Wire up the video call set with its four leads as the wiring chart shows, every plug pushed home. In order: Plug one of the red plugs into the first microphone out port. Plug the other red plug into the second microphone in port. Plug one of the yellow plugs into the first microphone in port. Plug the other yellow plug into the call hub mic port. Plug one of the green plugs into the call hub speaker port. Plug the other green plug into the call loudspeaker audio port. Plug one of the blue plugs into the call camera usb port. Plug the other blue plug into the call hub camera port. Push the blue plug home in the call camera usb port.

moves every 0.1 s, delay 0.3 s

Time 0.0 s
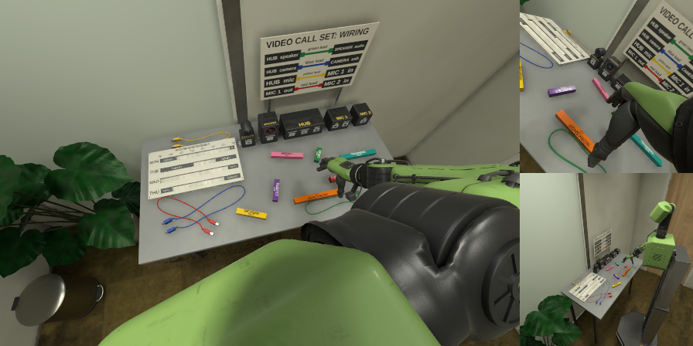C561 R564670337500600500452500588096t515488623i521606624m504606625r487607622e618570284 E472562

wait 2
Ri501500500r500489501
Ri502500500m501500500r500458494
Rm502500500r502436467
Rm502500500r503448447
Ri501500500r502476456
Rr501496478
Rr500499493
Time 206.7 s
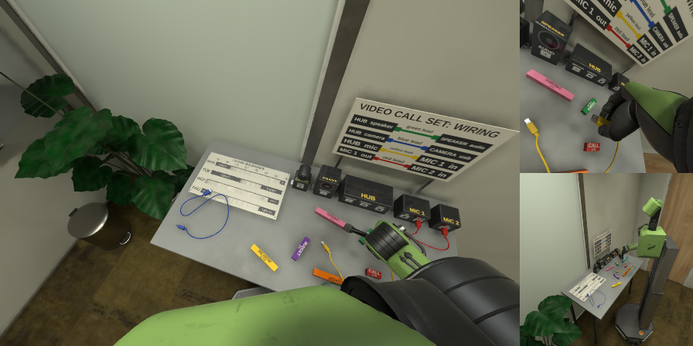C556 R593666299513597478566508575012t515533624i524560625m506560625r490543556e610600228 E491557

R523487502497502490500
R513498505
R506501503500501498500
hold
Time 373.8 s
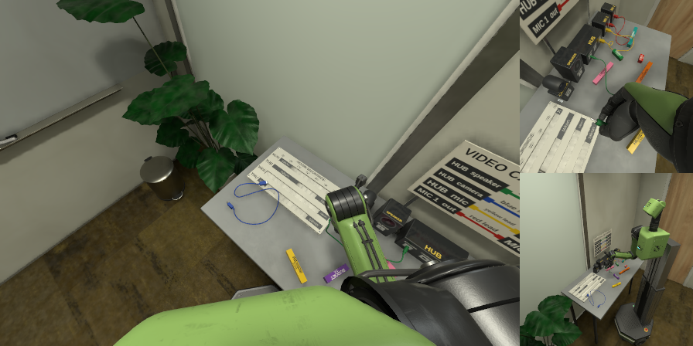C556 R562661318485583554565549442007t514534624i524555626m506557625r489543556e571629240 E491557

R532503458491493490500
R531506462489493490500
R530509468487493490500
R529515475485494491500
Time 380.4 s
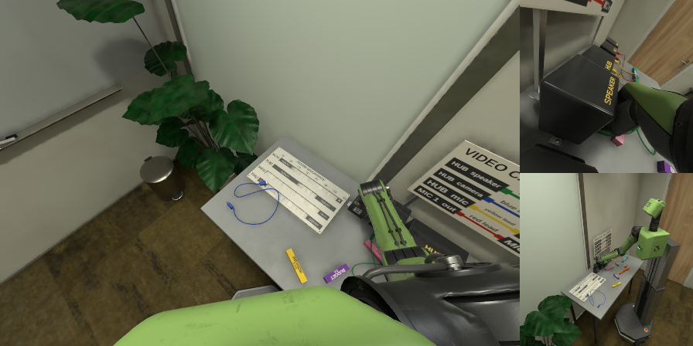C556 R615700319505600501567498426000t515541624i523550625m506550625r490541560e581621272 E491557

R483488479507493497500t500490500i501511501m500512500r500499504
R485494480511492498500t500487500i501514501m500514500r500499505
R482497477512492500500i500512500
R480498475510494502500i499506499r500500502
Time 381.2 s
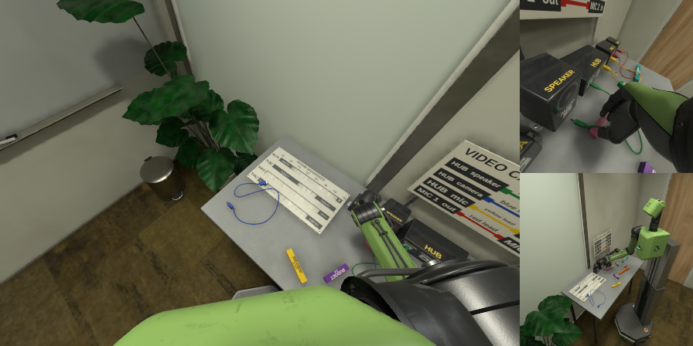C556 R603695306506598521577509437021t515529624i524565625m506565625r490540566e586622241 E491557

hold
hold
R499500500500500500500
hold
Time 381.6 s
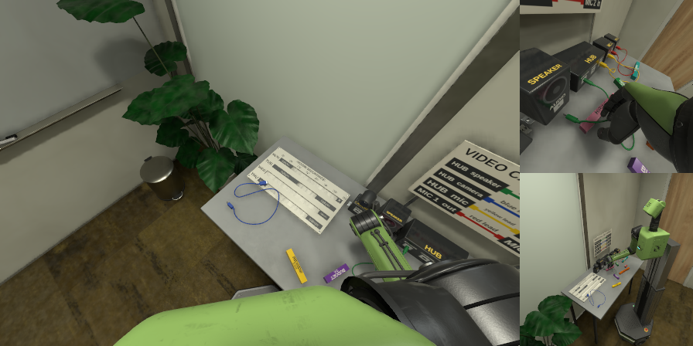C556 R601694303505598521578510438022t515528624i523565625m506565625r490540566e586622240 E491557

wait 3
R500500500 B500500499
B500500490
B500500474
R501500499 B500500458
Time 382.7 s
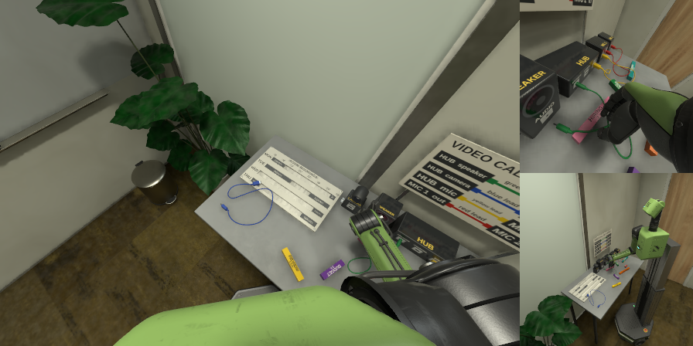C556 R602694303505598521578510438022t515528624i523565625m506565625r490540566e587622238 E491557

R498500502
hold
R500500500
hold
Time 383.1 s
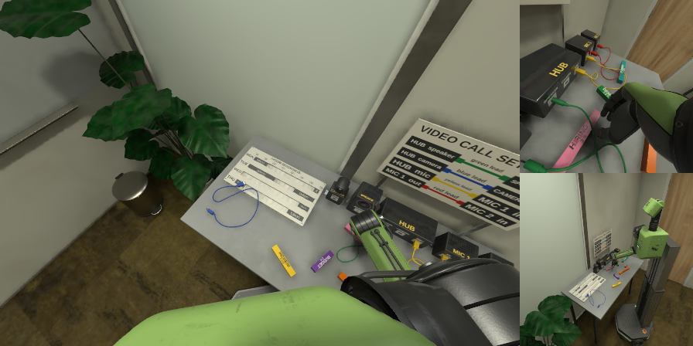C556 R601695304504598521578510438022t515528624i523565625m506565625r490540566e586622240 E491557

hold
hold
R489501516495498503500
R478502531490497507500
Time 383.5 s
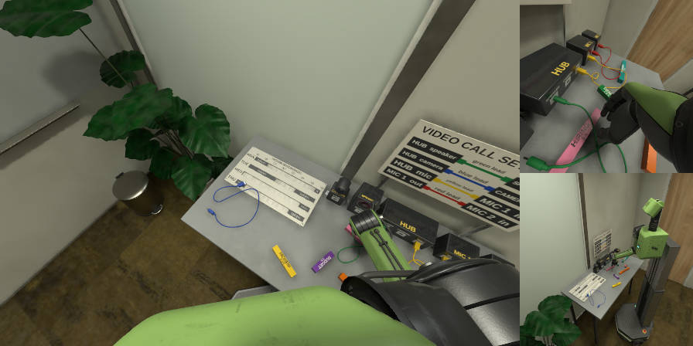C556 R601695304504598521578510438022t515528624i523565625m506565625r490540566e586622240 E491557

R473503539489496509500
R475505536490496509500
R482505524493497507500
R490504512496498504500
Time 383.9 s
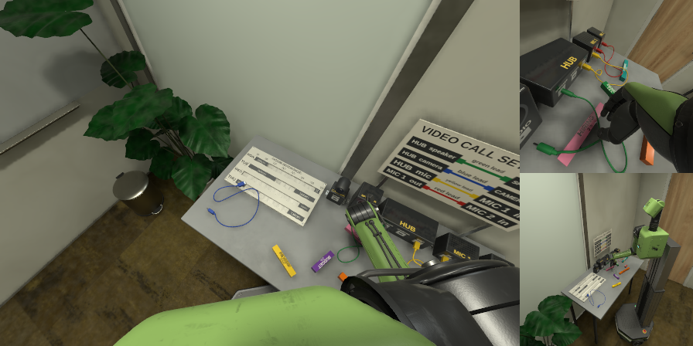C556 R595695312497599512579510439022t515528624i523565625m506565625r490540566e579626253 E491557

R497502504498499502500
hold
hold
R499500500
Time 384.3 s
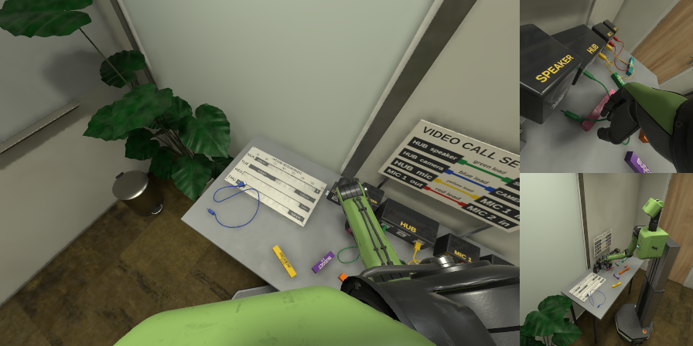C556 R588697320488599502580511441022t515528624i523565625m506565625r490540566e574627263 E491557

hold
hold
hold
hold
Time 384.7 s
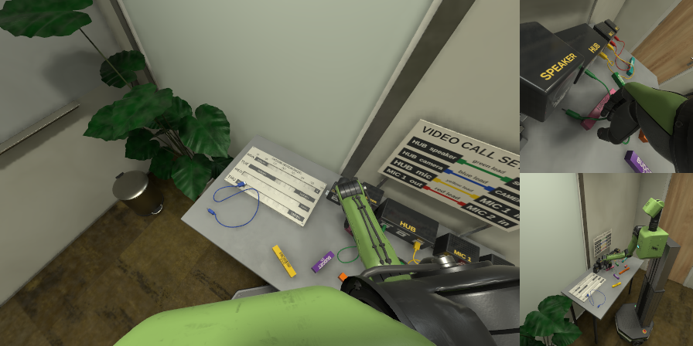C556 R588697320488599502580511442022t515528624i523565625m506565625r490540566e574627263 E491557

hold
R507501512501499500500
R513503523
R515505527501500501500
R514508523
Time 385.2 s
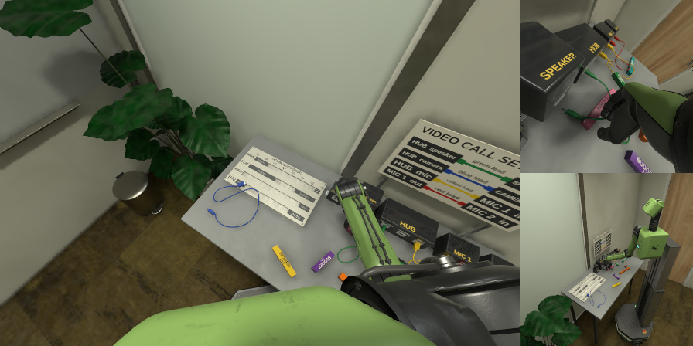C556 R589698322488599503581511442022t515528624i523565625m506565625r490540566e574626265 E491557

R511510515500500501500
R506511508500501501500
R503512504501501501500
R502512501501500501500
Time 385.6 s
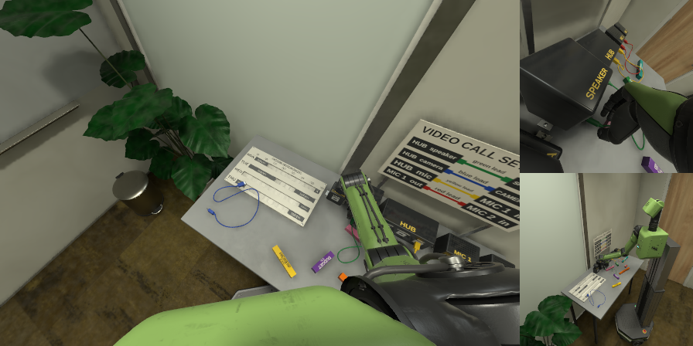C557 R595701331486599503580513442022t515528624i523565625m506565625r490540566e573623276 E491557

R501510500500500501500
R500508500
hold
hold
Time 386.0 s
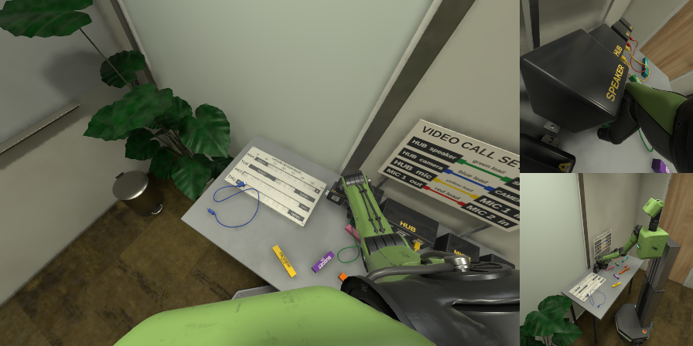C556 R596706333484599503580515441022t515528624i523565625m506565625r490540566e571622280 E491557

R499501500500500500500
hold
Ri501501501
Rt500504500i501497500m500496500
Ri500496500m500495500
R500501500t500504500i500495500m500495500
Rt500504500i500496500m500495500
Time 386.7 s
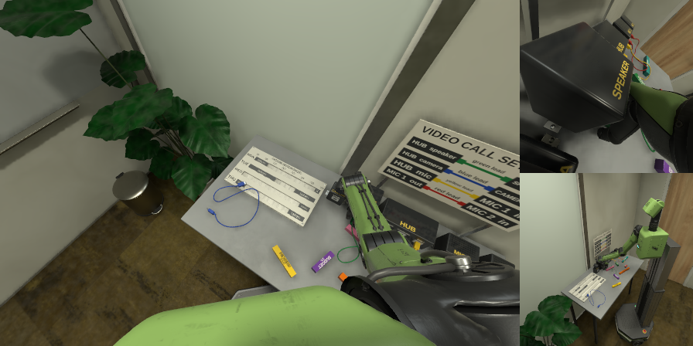C556 R596707333484599503579515441021t515528624i524565625m506565625r490540566e571622281 E491557

Ri500496500m500495500
Rt500503500i500495500m500495500
Rt500499500m500499500
Rt500502499i499500500m500498499
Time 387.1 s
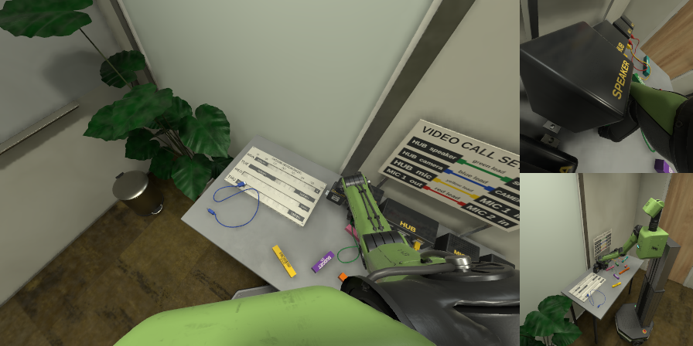C556 R596707333484599503579515441011t515533624i524559625m506559625r490540566e571622281 E491557

Rt501508498i499499499m500497498r500500499
Rt502514496i499497498m500494497r500500497
Rt501514496i499495498
Ri499494498m500493497r500500497
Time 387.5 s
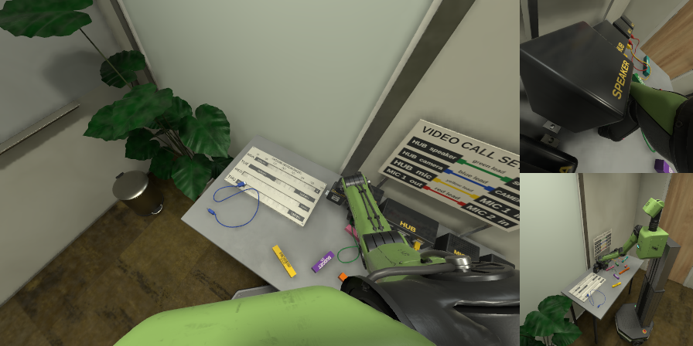C556 R596707333484599503579515441009t515532624i523557625m506557626r490540566e571622281 E491557

Rr500500497
hold
Rr500500497
R499498500501500499500
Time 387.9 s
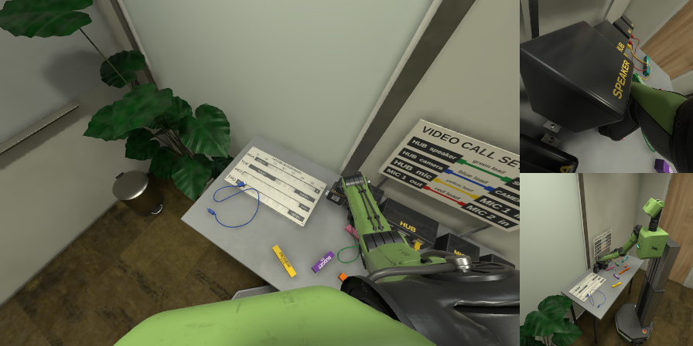C556 R596707333484599503579515441007t515535624i523557625m507557625r490540562e571622281 E491557

R498487497504501497500r500501497
R496476493507501495500
R493477487512499495500
R491485482516498496500r500501498
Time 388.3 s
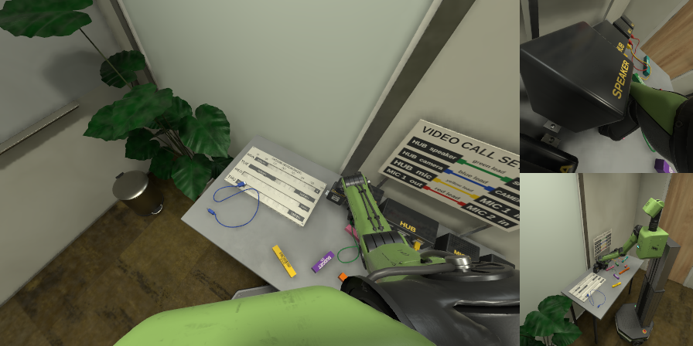C556 R595706333485599505579515441007t515535624i523557625m507556625r490540559e572623277 E491557

R488494478518499499500
R486501476517500501500
R488505479511500502500
R491506486505500502500
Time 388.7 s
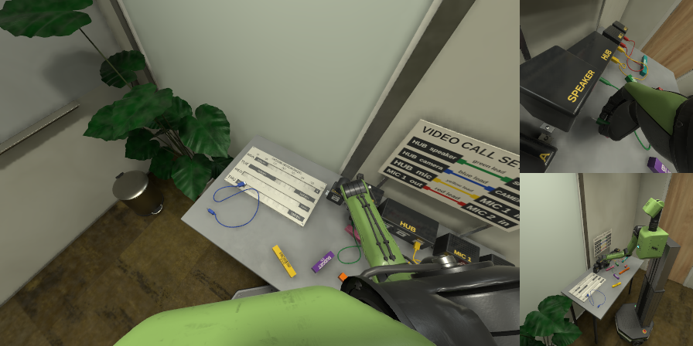C556 R593698328491597524581521446007t515535624i523557625m507556625r490542557e578626256 E491557

R495504494
hold
hold
hold
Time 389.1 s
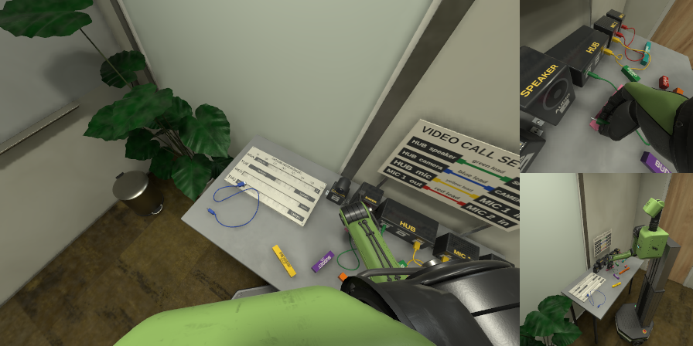C556 R588699320488592537580531449007t515535624i523557625m507556625r490542556e579626245 E491557

R499500500
hold
hold
hold
hold
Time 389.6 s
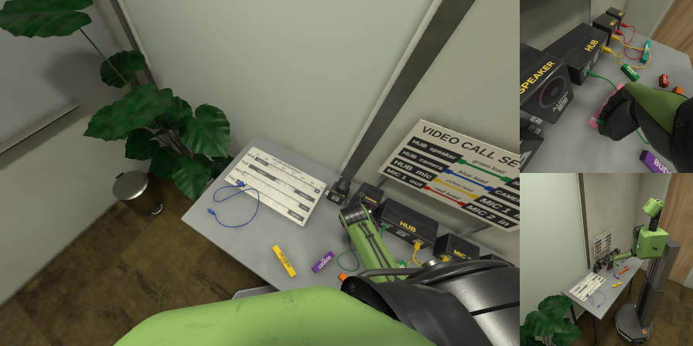C556 R588700320488592537580531449007t515535624i523557625m507556625r490542556e578626245 E491557

R509502511502500499500
R517504521504499498500
R517504524
R514503521501500499500
R510501515
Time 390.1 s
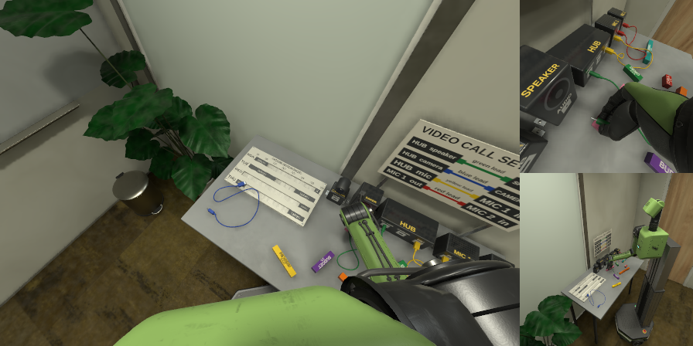C556 R592700325489591540581531450007t515535624i523557625m507556625r490542556e579626249 E491557

R506500509500500499500
R503499504
hold
hold
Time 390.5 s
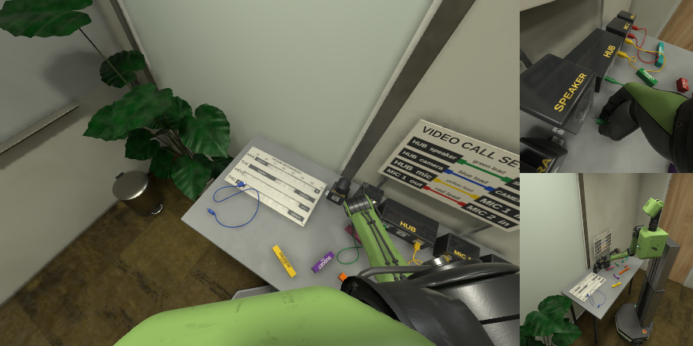C556 R596702332490591540582530451007t515535624i523557625m507556625r490542556e579626255 E491557

hold
R501500501t501514495m499492496r499501500
R503499502t501515495
R503499503
R502500503
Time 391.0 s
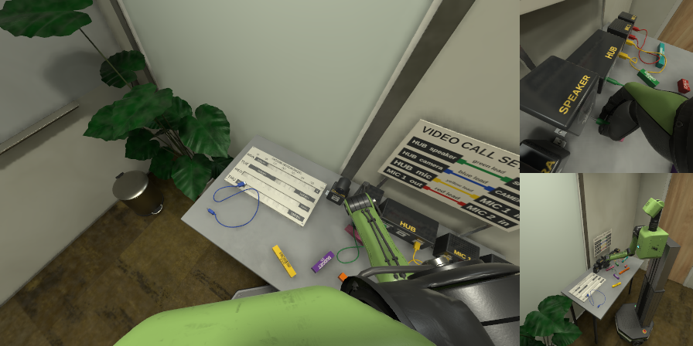C556 R597701332491591540582530451007t515535624i523557625m507556625r490542556e579626256 E491557

R501500503
R501499502
R501499502
R501499502500500500500
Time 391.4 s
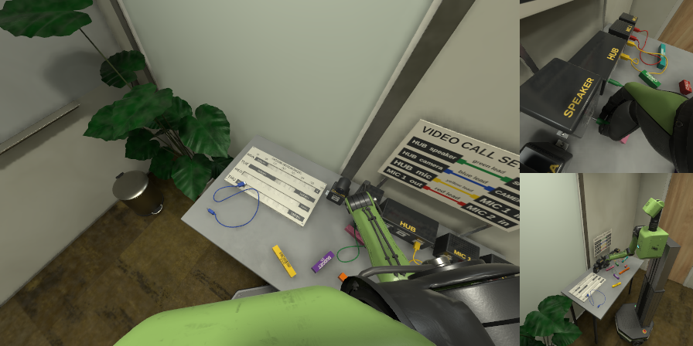C556 R598701334491591540582530451007t515535624i523557625m507556625r489543556e579625257 E491557

R501500502
R501500502
R501500502
hold
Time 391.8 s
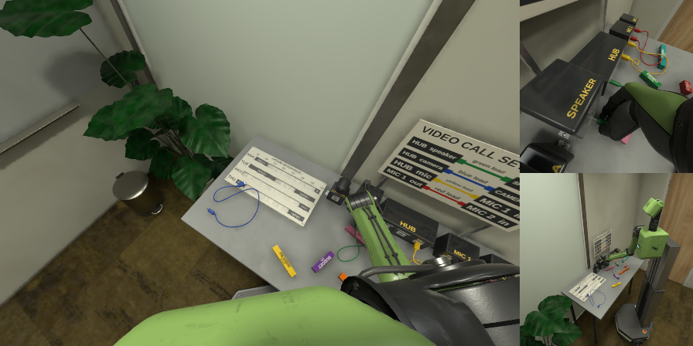C556 R598701334491591540582530451007t515535624i523557625m507556625r489543556e579625258 E491557

hold
R501499502t502519493i499492497m499490495
R501499503i499491497
R502500504t503520493m499489495
hold
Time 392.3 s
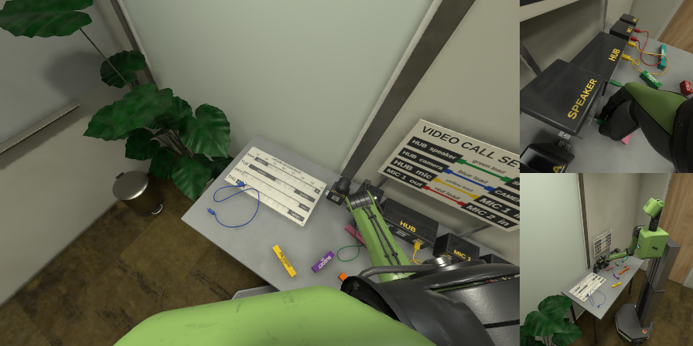C556 R598701334491591540582530451007t515535624i523557625m506556625r489543556e579625258 E491557

R502499504
hold
R502499504500500500500
hold
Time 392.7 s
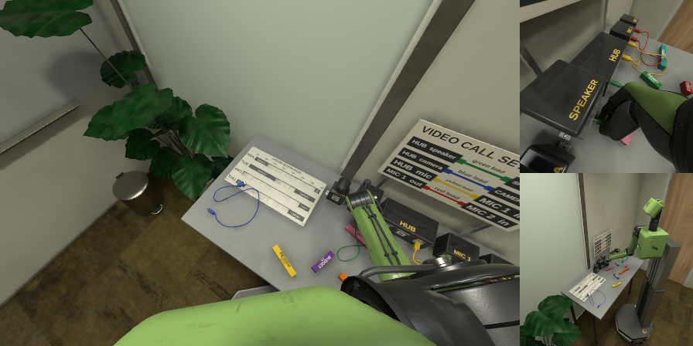C556 R599701335491591540582529451006t515535624i524557625m506556625r489543556e579625259 E491557

hold
R500500502t502515495i499494498m499492497
R500501501t501505499i500498500m500497499
Rt500499500i500501500m500501500
R499500500t500498500i500502500m500502500
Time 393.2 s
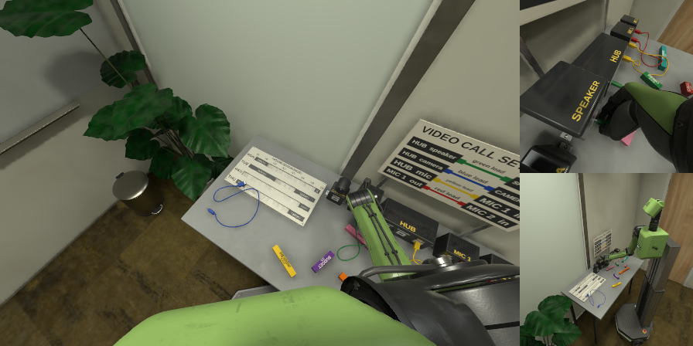C556 R599701335491591540582529450006t514535624i524557625m506556625r489543556e579625260 E491557

R498500500496500500500t500497500i500503500m500503500
R497501499491501500500t500496500i500504500m500504500
R496500498489501501500
R496499498490500501500t500499500m500504500r500498504
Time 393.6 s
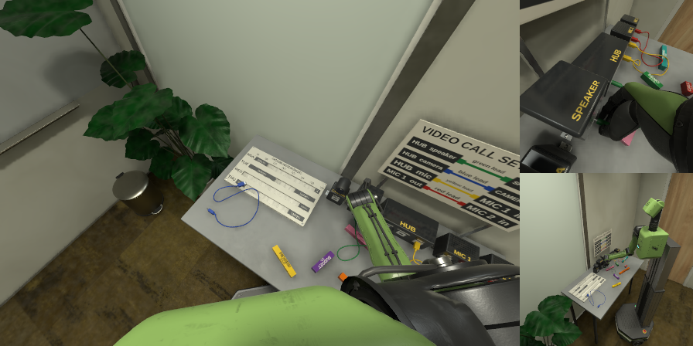C556 R599701335491592539582529450011t514533624i524559626m506558626r489543556e579625260 E491557

R497499498494500501500t501500500i500501500m500502499r500499505
Rr501499505
R500500499r501499506
hold
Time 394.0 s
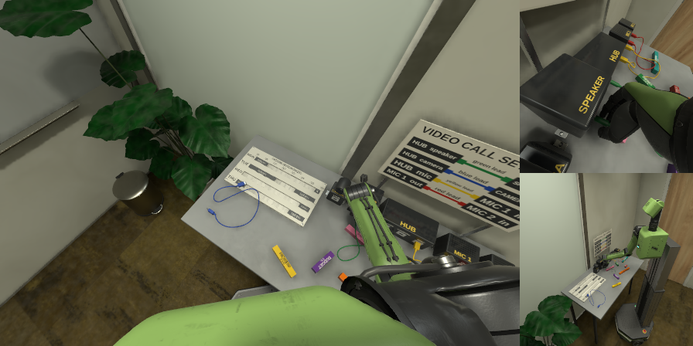C556 R597701334491596526581522446018t514530624i524562626m506563626r489542558e577625265 E491557

Rr500499504
hold
hold
hold
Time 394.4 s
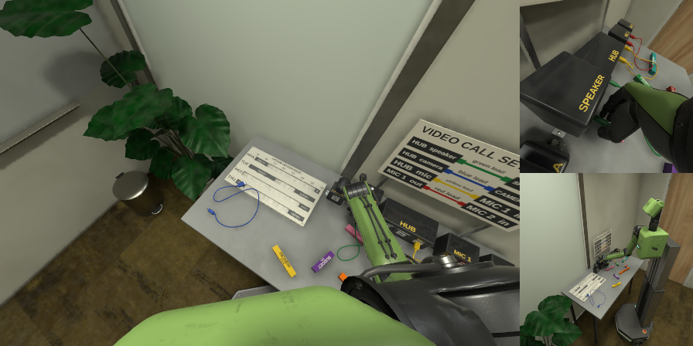C556 R597701334491596525581522446018t515530624i524563626m506563625r490541565e576625266 E491557

R500499499500500500500
hold
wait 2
Rt500505500i500494500m500496500
hold
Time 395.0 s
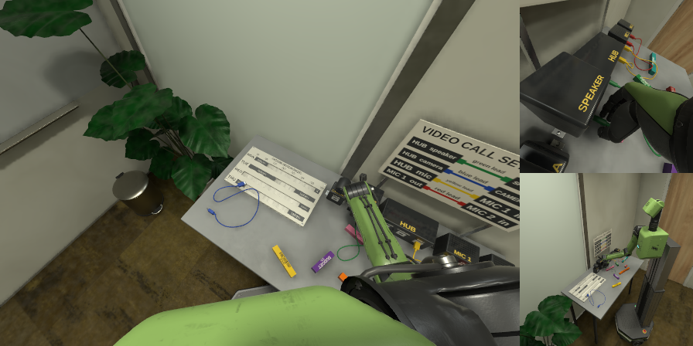C556 R597701333491596525581522446018t515530624i524563626m506563625r490540566e577625265 E491557

Rt500505500i499494500m500496500
Rt500504500i499498499m500495500
Rt500499500
Ri500499499m500495500
Rm500495500
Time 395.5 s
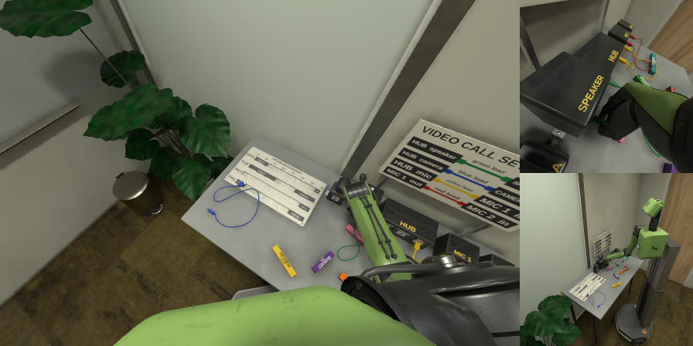C556 R597701333491596525581522446009t515534625i524558626m506558625r490540566e577625265 E491557

Rm500498500
Rt501510498i499496499m500498498r500500499
Rt502518494i498493497m500494496r500500497
Rt502523491i498490496m499491494
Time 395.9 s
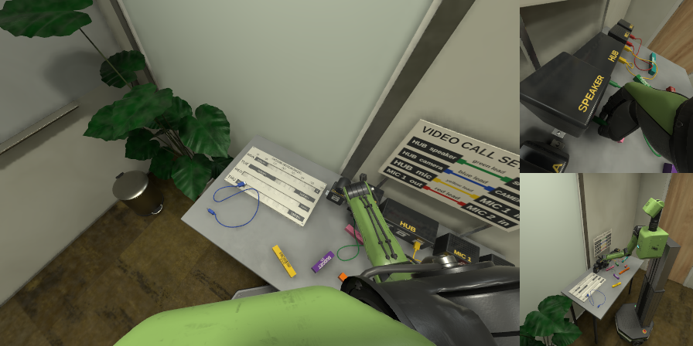C556 R597701333491596525581522446009t515532625i524558625m506554626r490540566e576625265 E491557

Rt502522491i498490496m499490495r500500497
Rt502521492r500500497
hold
Rr500500497
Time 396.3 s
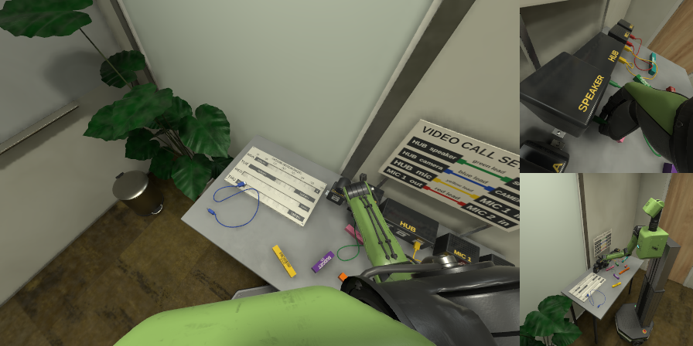C556 R597701334491596525581522446005t515536624i524558625m506555625r490540563e577625265 E491557

hold
Rr500501497
R500500501t504531485i497484494m499485492
R501499502500501500500t506540478i496479491m499481489r500501498
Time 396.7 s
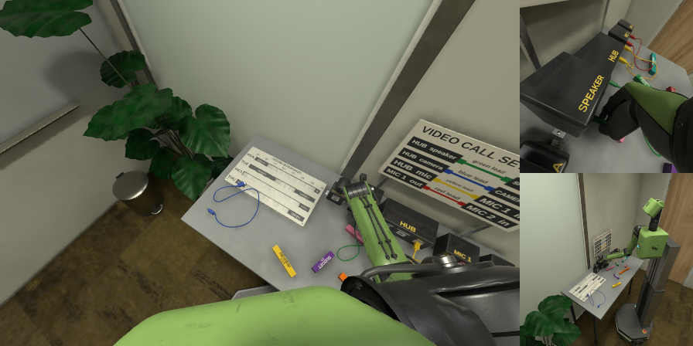C556 R597701334491596525581522446005t515536624i523558625m506555625r490540559e577625265 E491557

R501499503500503500500t506541476i496479490m498480488r500501499
R501499504500504500500r500501499
R501498506500504500500t506541476m499479488r500501499
R501497508501504500500t507542476i492480491
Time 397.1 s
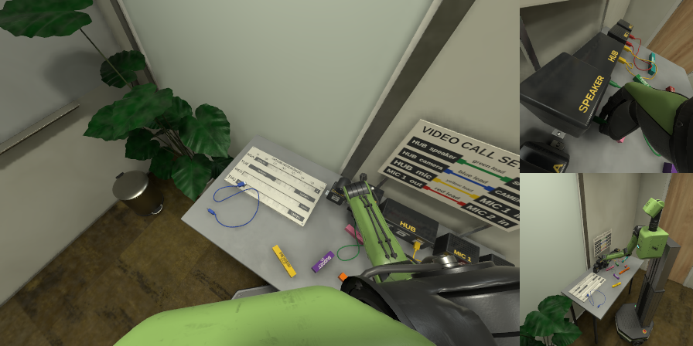C556 R597701334492597525580521444004t515537624i527556625m506555625r490542557e576625267 E491557

R501497509501503500500
R501497509501502500500
R502498508501502500500t508541476i495478489m499477486
R503498508
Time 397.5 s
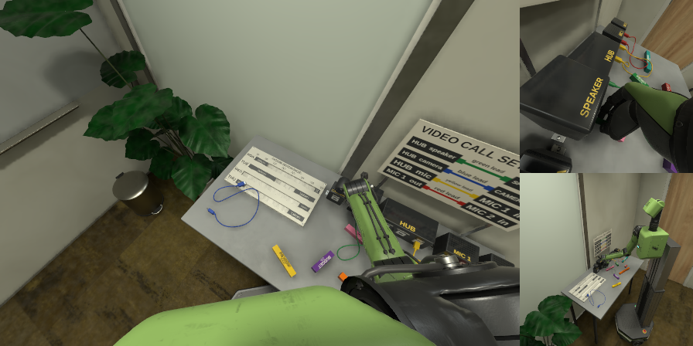C556 R597701335493597525577521439004t513538624i525557625m506556626r490543556e576625269 E491557

R503497508
R503497508501500500500
hold
hold
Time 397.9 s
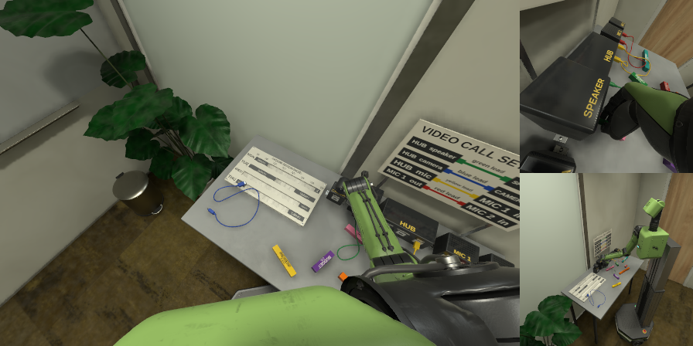C556 R598700335494597524575520438003t512538623i522557625m505556626r490543556e576624270 E491557

R503499508
hold
R503499508
R504500509
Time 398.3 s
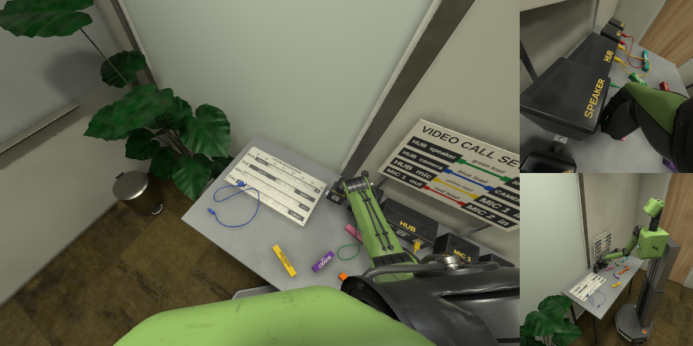C556 R598700335494597524575520437003t511538623i521557625m505556626r490543556e576624271 E491557

R504500510
hold
hold
R503499508
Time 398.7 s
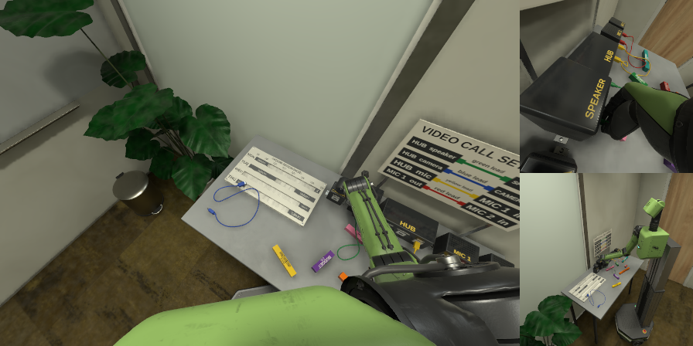C556 R598701336494597524575520437003t511538623i521557625m505556626r490543556e576624271 E491557

hold
hold
R502498507
R503498508
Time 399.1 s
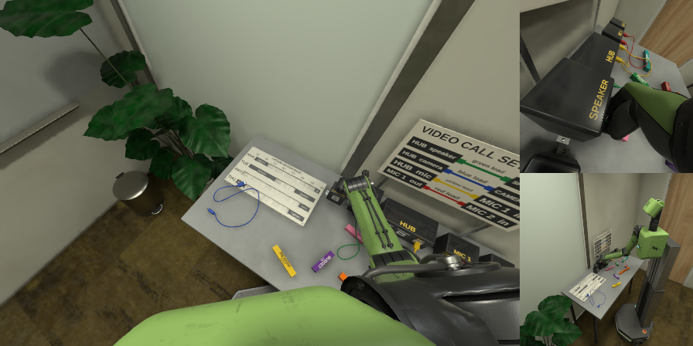C556 R598701336494597524575520437003t511538623i521557625m505556626r490543556e575624272 E491557

R503498509
hold
R503498509
hold
hold
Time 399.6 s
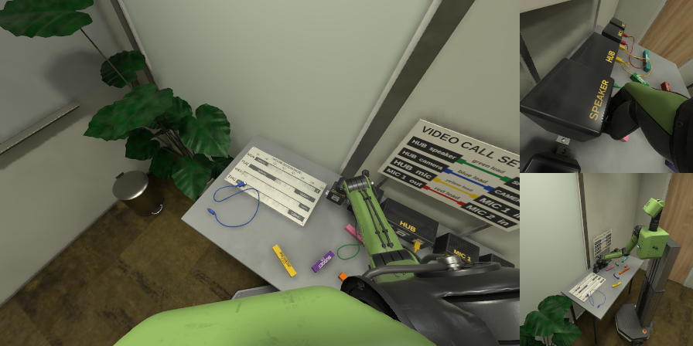C556 R599701336494597524575520437003t511538623i521557625m505556626r490543556e576624272 E491557

R501501506t509537480i498479491m499479488
R500503503t506520491i500490495m500490493r500499504
R499503501t504499499i501503499m501503498r500500507
R499502501t503492501i500507500m500508499r500498509
Rt503490501i500507500m500508500
R499500500t503490502i500506501m500507501
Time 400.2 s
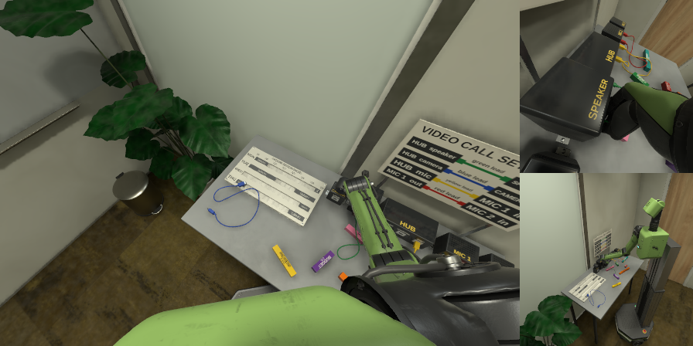C556 R598701336494597525575521437004t512538623i523557625m506557626r490542558e576624271 E491557

R498495498t501496500i500502500m500502500
R496489495500500499500t499500500
R494481491500500498500t499502500m500499500
R491475486500500498500m500499500
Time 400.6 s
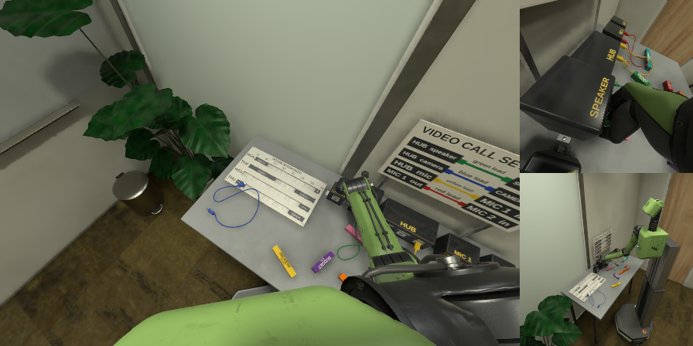C556 R598701335494597525575521438023t516528624i523565625m506566625r490540566e575624269 E491557

R486476479500500498500
R483481475
R487488480
R492494488
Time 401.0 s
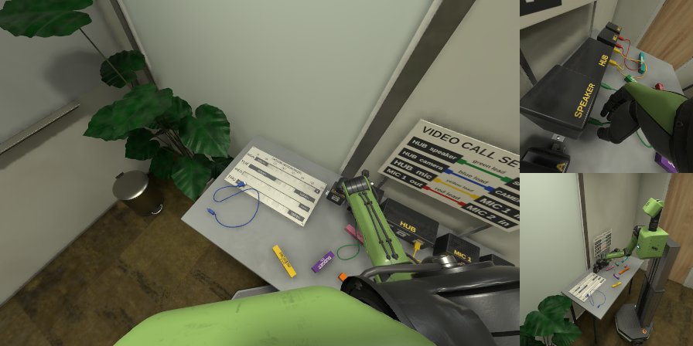C556 R595692331496597526576519438021t515529624i523565625m506565625r490540566e578625260 E491557

R496499495
hold
R499500501
hold
